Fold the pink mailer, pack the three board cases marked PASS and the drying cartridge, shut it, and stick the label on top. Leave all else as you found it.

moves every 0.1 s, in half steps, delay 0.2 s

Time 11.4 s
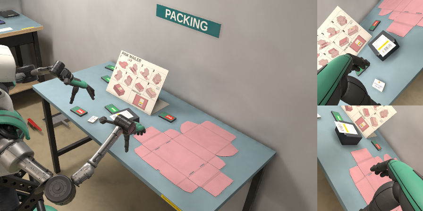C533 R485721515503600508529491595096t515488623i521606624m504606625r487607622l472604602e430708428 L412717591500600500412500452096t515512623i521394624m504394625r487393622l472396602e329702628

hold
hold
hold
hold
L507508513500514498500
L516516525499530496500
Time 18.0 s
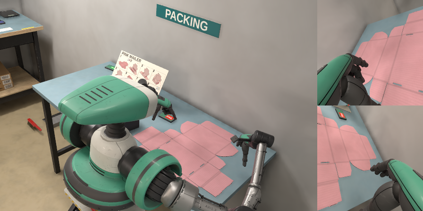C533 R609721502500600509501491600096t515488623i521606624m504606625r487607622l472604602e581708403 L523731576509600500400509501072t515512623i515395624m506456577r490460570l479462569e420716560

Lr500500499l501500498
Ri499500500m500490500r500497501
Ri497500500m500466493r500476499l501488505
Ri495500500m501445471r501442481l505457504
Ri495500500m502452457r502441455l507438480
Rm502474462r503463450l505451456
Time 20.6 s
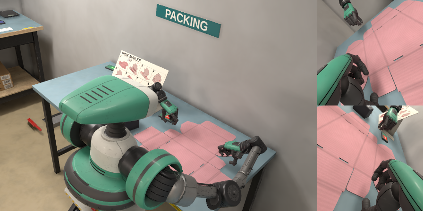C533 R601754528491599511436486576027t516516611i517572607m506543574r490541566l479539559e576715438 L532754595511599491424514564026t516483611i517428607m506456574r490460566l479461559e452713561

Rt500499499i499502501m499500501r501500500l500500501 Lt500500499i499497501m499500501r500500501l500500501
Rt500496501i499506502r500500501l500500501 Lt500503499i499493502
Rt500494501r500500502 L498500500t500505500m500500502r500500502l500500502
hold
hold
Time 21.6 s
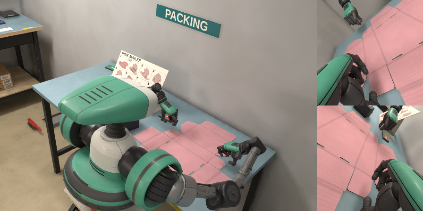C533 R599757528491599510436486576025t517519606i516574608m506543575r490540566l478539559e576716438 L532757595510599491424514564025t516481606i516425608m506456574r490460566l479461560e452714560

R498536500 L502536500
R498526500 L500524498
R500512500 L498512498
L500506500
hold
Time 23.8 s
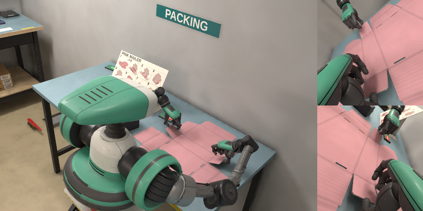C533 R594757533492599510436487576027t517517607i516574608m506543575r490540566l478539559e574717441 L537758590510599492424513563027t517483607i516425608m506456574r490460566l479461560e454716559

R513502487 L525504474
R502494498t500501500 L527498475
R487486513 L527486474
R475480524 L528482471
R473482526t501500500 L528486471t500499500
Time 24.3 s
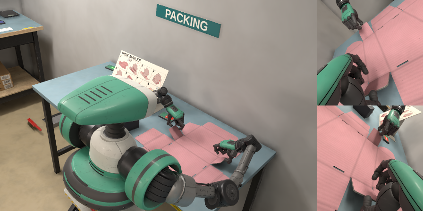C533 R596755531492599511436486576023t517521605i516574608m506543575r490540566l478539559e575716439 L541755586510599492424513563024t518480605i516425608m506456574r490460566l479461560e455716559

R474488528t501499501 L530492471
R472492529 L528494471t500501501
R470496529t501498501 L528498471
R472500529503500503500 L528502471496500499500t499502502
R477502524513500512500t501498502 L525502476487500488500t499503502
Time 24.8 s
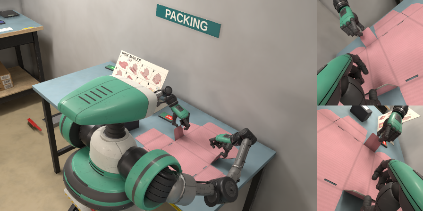C533 R590750537492599511436486576023t517521605i516574608m506543575r490540566l478539559e574715443 L548750580511599492424513564022t518478605i516425608m506456574r490460566l479461560e458716558

R482502518523500520500 L519500484478500476500
R487504513528500526500t501497502 L513502487475500469500t499504502
R487504513531500528500 L513502487475500469500
R487504513531500528500 L514502489473500469500t499504502
R487500513532500526500t500497501 L514498489472500467500
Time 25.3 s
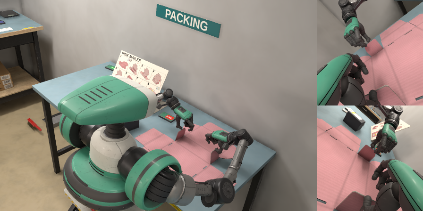C533 R584748543481595523438470573023t517521606i516574608m506543575r490540566l478539559e572719444 L554749574523595481427530561023t517479606i516425608m506456574r490460566l479461560e459719555

R488500511532500526500t500499500 L512500487474500467500
R488504511530500526500 L511504485475500471500
R487504513523500520500 L513504485481500478500t501499499
R485500518517500513500t500501499 L517500486486500483500
R486496520512500510500 L519496485489500488500t501498499
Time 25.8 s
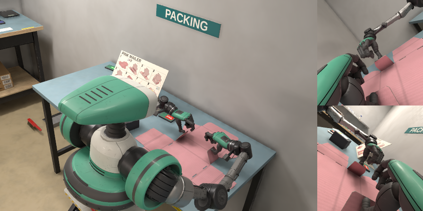C533 R580748547461579546449439561027t518517607i516574608m506543575r490540566l478539559e567726444 L558749570547579461439561551027t516483608i516425608m506456574r490460566l479461560e460726550

R485498518513500512500t500502499 L519496485489500488500t502499499
R487508515513500512500 L515508486489500488500
R490524510515500511500t501501500 L510526492489500486500t502499500
R495532507512500510500 L505534495491500488500
R498534502510500508500 L503532497493500489500
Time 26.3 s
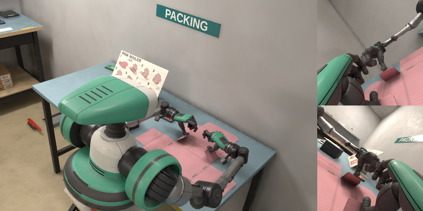C533 R576748551453568556456427552025t518519606i516574608m506543575r490540566l478539559e563728448 L562749566556568453447573544025t519481606i516425608m506456574r490460566l479461560e465727547

R497528503 L503528497
R498524500 L502522498
R498512502t501499500 L502512498
Lt499501500
R498500500t500499500
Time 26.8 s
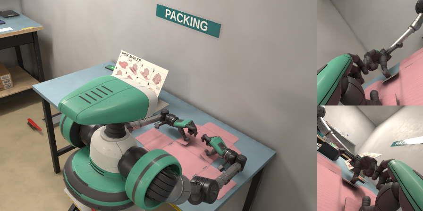C533 R575755553449561560460421547024t519520606i516574608m506543575r490540566l478539559e561727453 L564756565561562450453579540024t520480606i516425608m506456574r490460566l479461560e469725545

Rt499500500
Lt499501500
R502490498498500498500 L496490501500500502500t498501500
R501470496493500495500 L495470503506500507500
R506450490485500489500t500499500e520506461 L487452507511500514500t499501500e458510515
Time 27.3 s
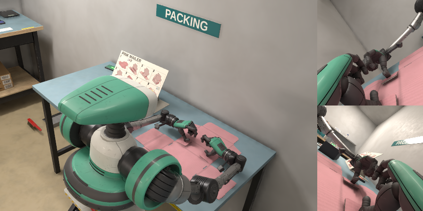C533 R575756553449562560460421547025t519519606i516574608m506543575r490540566l478539559e560727453 L564756565560562450453579540024t519480606i516425608m506456574r490460566l479461560e470725545

R512444481478500482500 L481442515517500521500
R521442475474500477500t499500500 L474444520522500526500t499500500
R526442472472500475500t498500500 L471442527525500527500
R535450464472500475500 L465452534523500530500
R543468452470500476500 L452468543523500530500
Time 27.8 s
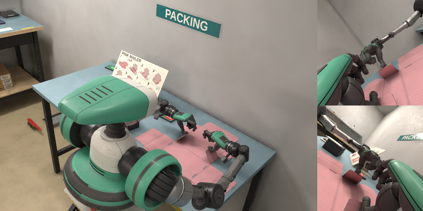C533 R578746549457575551452434557025t518519606i516574608m506543575r490540566l478539559e566726445 L560746568551575458443566548025t518481606i516425608m506456574r490460566l479461560e461726550

R533492435472500477500 L436490533523500528500
R506510417477500480500 L417508506520500524500
R477522405482498485500 L405522478515500519500
R458526403485498489500e503522395 L401528459511500514500
R450528405488498490500 L403530452508502510500
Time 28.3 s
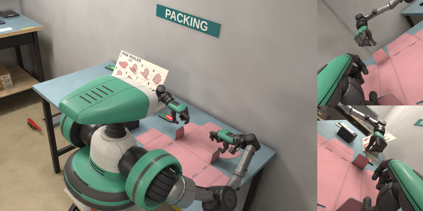C533 R586741535474591531441460570025t517519606i516574608m506543575r490540566l478539559e574721435 L546741576531592474430540558025t517481606i516425608m506456574r490460566l479461560e451721557

R448532405488500492500 L407532449508502510500e391510487
R448532405488500492500 L407532449509500512500
R448532405488498492500 L405530449507500513500
R448530405488498492500 L405530449507500511500
R449530407488498492500 L405532449507500511500
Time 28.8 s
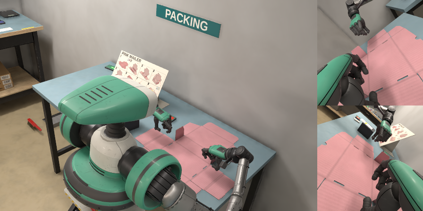C533 R575748510483596521438473574025t517519606i516574608m506543575r490540566l478539559e573725408 L521748565521596484426526562025t517481606i516425608m506456574r490460566l479461560e423726554

R453538416488500492500 L416538453507500511500
R458550431490500494500 L429550458506502509500
R470556456493500495500 L454558469504502507500
R483558479 L480558484
R495550497 L499550496500500502500
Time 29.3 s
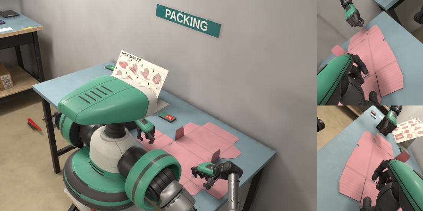C533 R564757488490599512437484576025t517519606i516574608m506543575r490540566l478539559e568719385 L499757553512599490424516563025t517481606i516425608m506456574r490460566l479461560e399719548

R500538502 L502538500
R500522502 L500524500
R500510500t501500500
hold
Lt501501501
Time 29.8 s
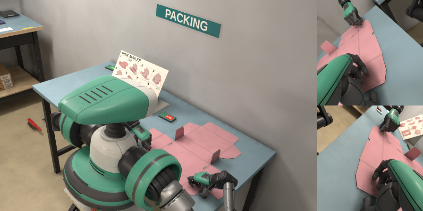C533 R562767486491599511436486576025t517519606i516574608m506543575r490540566l478539559e566720383 L496767551511599492424513564024t516480606i516425608m506456574r490460566l479461560e397721546

Rt502499501
L502510500
R495506507 L507508494
R492506512t501499501 L514506491t501502502
R489506515t500499501 L517506486
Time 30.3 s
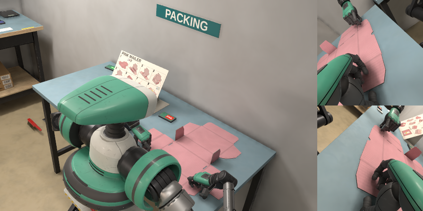C533 R562768486492599510436487576024t517520606i516574608m506543575r490540566l478539559e566720383 L496768551510599492424513564024t516480606i516425608m506456574r490460566l479461560e397721546

R489504515 L515504486
R490496510 L510496490
R493486506 L505486495
R495478505t499501500 L505478495t501499500
R495472505 L505472495
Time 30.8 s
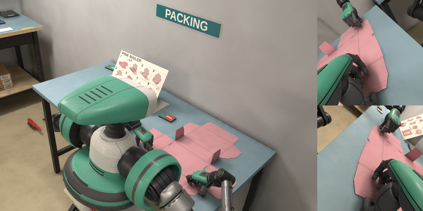C533 R560767488492599510436487576026t517518607i516574608m506543575r490540566l478539559e566722385 L499767549510599492424513564027t516482607i516425608m506456574r490460566l479461560e399722546

R491468506t499503499 L506468490t500497498
R488464509 L510466488t501496498
R485464514t500504498 L513464485t501495497
R483466516 L516464482
R480468521t501505498 L520468477t500494497
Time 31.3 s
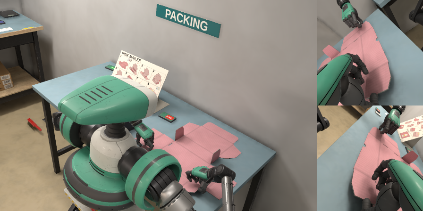C533 R559761489492599510436487576028t516516608i516574608m506543575r490540566l478539559e567721385 L500761548510599492424513564028t517484608i516425608m506456574r490460566l479461560e399721547

R476472522t501505498 L523472474
R473478525t501505498 L525480472
R471484527 L526484472
R472490529 L528490471t501499500
R470494529t502501500 L530492471t502501501
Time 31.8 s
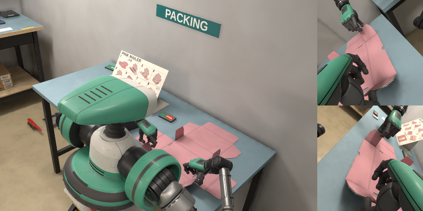C533 R555752493492599511436487576024t517520606i516574608m506543575r490540566l478539559e569721390 L504752544510599492424513563023t516479605i516425608m506456574r490460566l479461560e403721549

R470498529t502499501 L528496471t503502501
R472500529503500503500 L528500471498500498500t503503502
R477502524513500512500t501497502 L523500476489500488500t503503502
R481500516523500521500t501496502 L518500480478500476500t503504502
R482500512528500526500t500495503 L513500485473500469500
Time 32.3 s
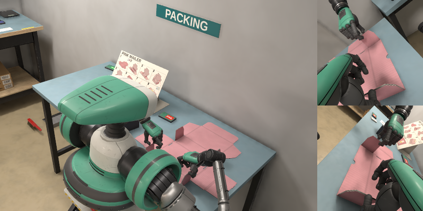C533 R548749500491599511436486576021t517523604i516574608m506543575r490540566l478539559e570725397 L511749537511599492424514563022t517478604i516425608m506456574r490460566l479461560e409724550

R485502514531500528500t500495503 L511502485472500467500t502504502
R487502515533500528500t500496502 L513498487474500467500t500502501
R487498513533500528500t500498501 L513498487475500469500
R487500513532500526500t500499500 L513500487473500469500
R488504513530500524500e458534495 L512504489475500471500
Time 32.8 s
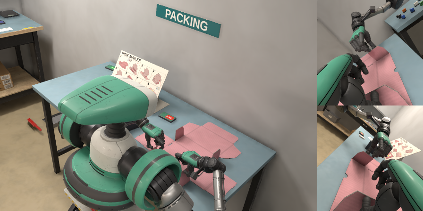C533 R543749504472590533442457569026t518518607i516574608m506543575r490540566l478539559e563731392 L515749532533590472431543558026t520482607i516425608m506456574r490460566l479461560e406731543

R489504515523500520500e468528503 L514504489480500476500t499499500
R487498517516500515500t500501499 L518500488486500485500
R486494520513500512500 L519496485489500488500
R486498520512500510500t501501499 L519496485491500488500t500499499
R487512515513500512500 L515510486489500486500
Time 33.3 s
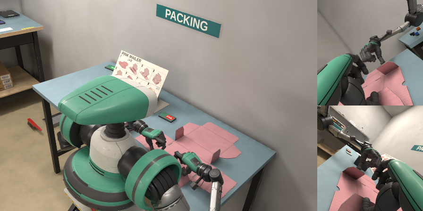C533 R539748509457574551452433557027t518517607i516574608m506543575r490540566l478539559e554738392 L520748528551574457443567548026t519482607i516425608m506456574r490460566l479461560e407739533

R490524508513500512500t500501500 L510526490489500486500t500499499
R495532503512500510500t500501500 L505534495489500488500t500499500
R497532503510500508500 L503532497492500492500t500499500
R497530503 L503528497e504506491
R497524503t501500500 L503524497
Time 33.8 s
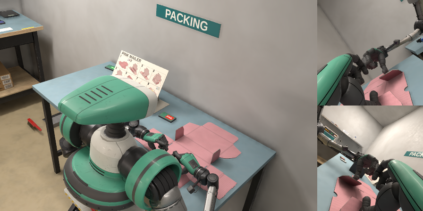C533 R536751512450564559459423549025t518519606i516574608m506543575r490540566l478539559e547744395 L523751525559564451451577541025t519481606i516425608m506456574r490460566l479461560e411745527

R498514502 L502514500
Rt501499500 Lt500501500
R500502500t500499500
Lt500502500
Rt500498500
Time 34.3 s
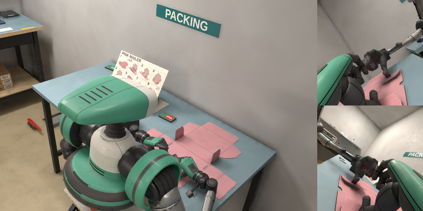C533 R536756513449562560460421547024t519520606i516574608m506543575r490540566l478539559e544746396 L524756525560562449452578540024t519480606i516425608m506456574r490460566l479461560e412746526

R502490500498500498500 L498488500502498502500
R505470497492500493500 L498468500506498507500
R512450489487500488500t500498500 L491452506511498514500
R518444482480500482500 L483444516517500523500t501501500
R525444476474500477500t499500500 L475442524522500526500t500500501
R529442473472498475500t498501500 L472442529523500528500t499500500
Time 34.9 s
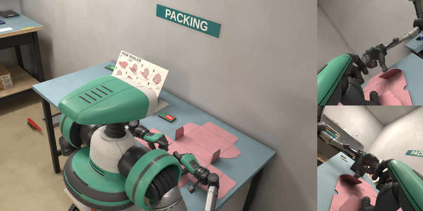C533 R538750511452568556456427552026t519518606i516574608m506543575r490540566l478539559e549743395 L522750526556569454447573543026t519481606i516425608m506456574r490460566l479461560e410743529

R537452465470498476500 L465454536523500530500t498499500
R547468455470500476500e557432479 L456470549525500529500t498499500
R565492453472500477500t499500500 L451492564523500528500
R583512457477500480500 L455512582520500524500
R595526467480500484500 L464526594515500519500
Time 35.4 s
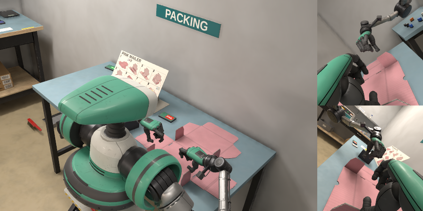C533 R548739502469588536443453567025t517519606i516574608m506543575r490540566l478539559e564728391 L513740536537588471432547556025t517481606i516425608m506456574r490460566l479461560e404729544

R601532474484500485500 L473534600514502515500
R602536479487500487500 L477536599512502516500
R602538479487500487500 L477536599512500516500
R602538477485500489500 L475536600511500514500
R602536477485500489500 L475538600513500513500
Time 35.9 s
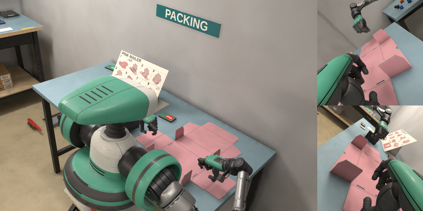C533 R572747493481596522438471573025t516519606i516574608m506543575r490540566l478539559e569721390 L504747561522596481426529561025t517481606i516425608m506456574r490460566l479461560e405722550

R592542482487500488500 L479544591513500512500
R577554487489500488500 L486554577511500512500
R552560493492500492500 L493560551508500508500
R522558497 L499558523
R504548501 L500550502
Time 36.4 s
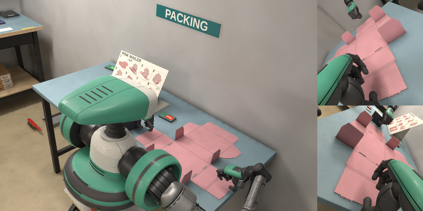C533 R595759488490599512436484575025t516519606i516574608m506543575r490540566l478539559e573721397 L499759583512599490424515563025t517481606i516425608m506456574r490460566l479461560e412721554

R498538500 L501538496
R498522500 L500522498
R498510500 L500510500
R498508500
Rt501500501
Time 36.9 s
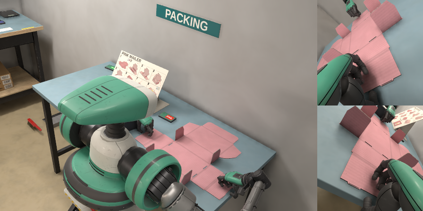C533 R597768488491599511436486575025t516519606i516574608m506543575r490540566l478539559e572723400 L498768584511599492424514563024t516480606i516425608m506456574r490460566l479461560e415724553

Lt501501501
hold
R491506506t502499501 L507506494
R486506511 L510506490t500502501e500498500
R481506515 L515506484
R483506514 L513504487t500501501
R488498511 L510496490
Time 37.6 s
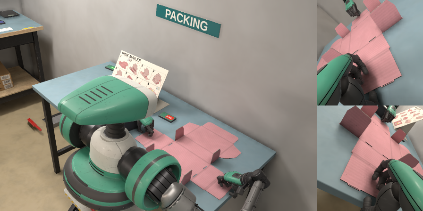C533 R596768489491599510435487575024t517520606i516574608m506543575r490540566l478539559e572723400 L499768584510599492424513563025t517481606i516425608m506456574r490460566l479461560e415724553

R493488506 L507486492
R493478506 L507478492
R493470506t500502500 L507470492t500498499
R489466507t499503499 L508466490t500497499
R486464511 L510464488t500496498
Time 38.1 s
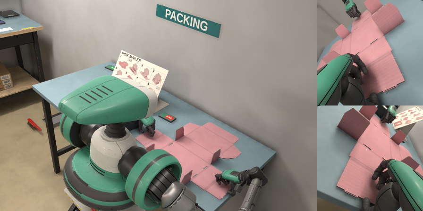C533 R594766491491599510435487575027t518517608i516574608m506543575r490540566l478539559e572723400 L501766582510599492424513563028t517484608i516425608m506456574r490460566l479461560e415723554

R483464514t500505498e508488500 L515464484t501495498
R483466516t500505497 L518468482t502494497
R491478506t500506497 L520478479
R502492498t501506497 L521492477t501493497
R508502490t501505497 L523502474
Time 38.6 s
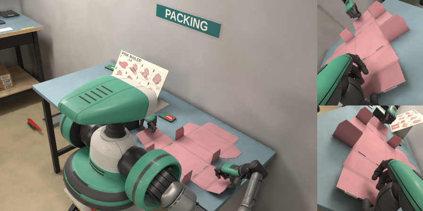C533 R592758492491599510436487575028t517516608i516574608m506543575r490540566l478539559e573721400 L503757581510599492423513563028t517484607i516425608m506456574r490460566l479461560e415721555

R508502490 L523502474
R497494503t500504499 L525496472
R485484516t500503499 L526488472t501496499
R475480524t500502499 L530484469
R471484527 L532490468
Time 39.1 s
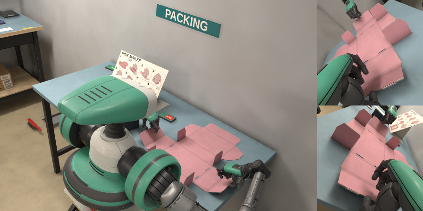C533 R594755490491599511436486575024t518520605i516574608m506543575r490540566l478539559e574720399 L506754577510599493423513563024t518480606i516425608m506456574r490460566l479461560e416722555

R472490529t501501500 L530494469t502499500
R472494529t501500501 L528498471
R475498524t501499501 L525502476t501501501
R480504519t501498501 L518504482t501502502
R498508500t500498502 L500508500t501503502
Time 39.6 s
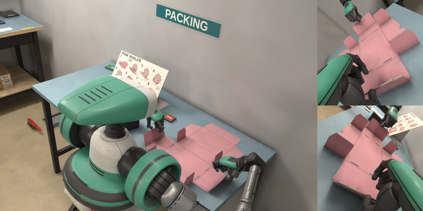C533 R589750496491599511436486575022t518522604i516574608m506543575r490540566l478539559e575720402 L513750571511599493424513563021t518477604i516425608m506456574r490460566l479461560e420722556

R517510484t500497502 L480508519t500503502
R530498471t500497502 L466498532t500504503
R532478468 L466480532
R525444474t499499501 L475444524t499502501
R515424482t498500500 L484424512t499500500
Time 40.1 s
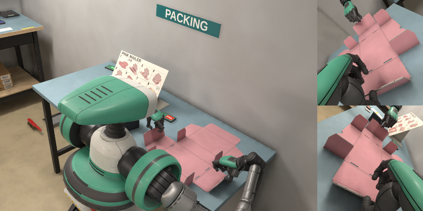C533 R590750495491599510435486575024t518520606i516574608m506543575r490540566l478539559e575720401 L511750572511599492424513563024t518480606i516425608m506456574r490460566l479461560e419722556

R505440493 L493440504t499499499
R502476498
L500498502
hold
L500500500
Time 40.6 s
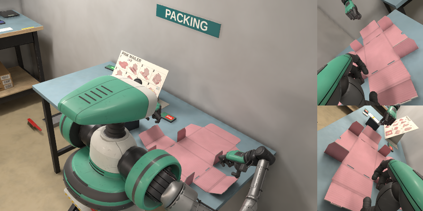C533 R593738491491599511436486575025t516519607i516574608m506543575r490540566l478539559e577715400 L508737575511599492424514563025t517481607i516425608m506456574r490460566l479461560e418718558

hold
hold
L500500498
hold
L500498498
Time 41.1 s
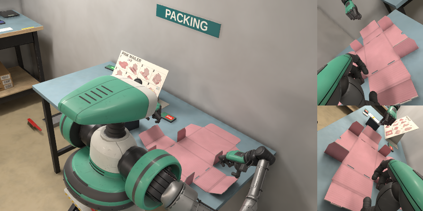C533 R593738491491599511436486575025t516519607i516574608m506543575r490540566l478539559e577715400 L508738575511599492424514563025t517481606i516425608m506456574r490460566l479461560e418718558

hold
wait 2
Lt500500501i500499502m500500501
Lt501505508i500493510m499499511
Lt502514515i501481516m498486534
Lt498525515i503474513m499463546
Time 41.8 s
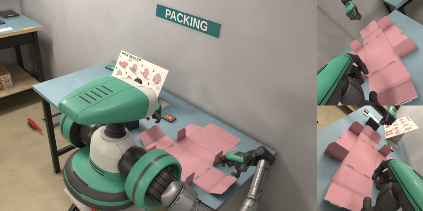C533 R593738491491599511436486575025t516519607i516574608m506543575r490540566l478539559e577715400 L508737575511599492424514563026t517481607i516424609m506456575r490460566l479461560e418718558

Lt498526508i506479505m501443536
Lt500517502i506490501m502452516
Lt499507499i504497500m501473502
Li502499500m500490499
hold
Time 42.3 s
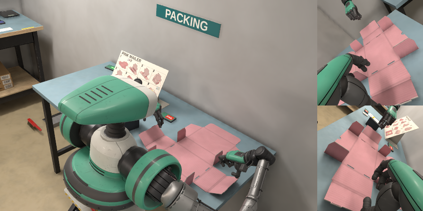C533 R593738491491599511436486575025t516519607i516574608m506543575r490540566l478539559e577715400 L508737575511599492424514563096t517511623i522395624m506400626r490460566l479461560e418718558

hold
Rt500500501i500502503m500500501
Rt501495509i500509511m500501513
Rt502485516i503520517m499512534
Rt500475515i503526512m499542546
Rt500475507i506517505m501555534
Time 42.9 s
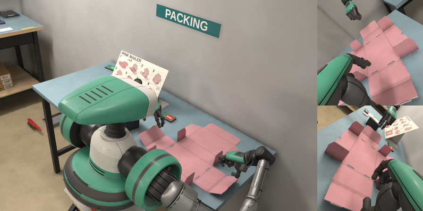C533 R593738491491599511436486575028t517518609i516578612m506543578r490540566l478539559e577715400 L508737575511599492424514563096t515512623i523396625m506394625r490460566l479461560e418718558

Rt499484501i505506501m502548515
Rt498493499i504503500m501526502
Ri502503499m500511500
hold
hold
